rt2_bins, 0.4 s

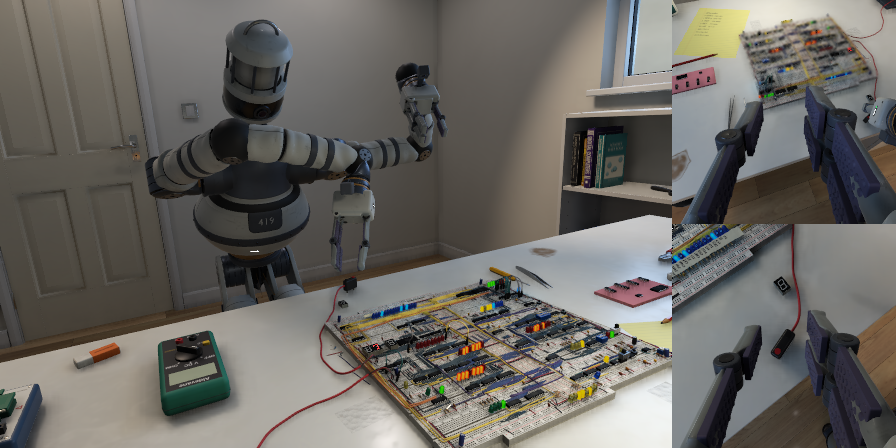R 436 77 64, 48 -37 -80, -61 -79 0, 37. L 367 333 304, 78 -25 -57, -31 -95 0, 35. Camera 1175 -260 339, -89 38 -24, 40 91 -6

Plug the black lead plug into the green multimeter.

0 128 128 109 130 130 126 169 128 128 128 128 128 128 181
